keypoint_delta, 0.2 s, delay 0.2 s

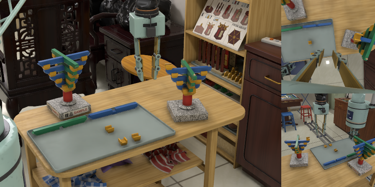R 23 672 1603, 1 100 1, 97 -2 26, 40. Base. Camera 923, 0 43 90, 100 1 0

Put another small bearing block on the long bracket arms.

R456567440498499492495501501 B500500500
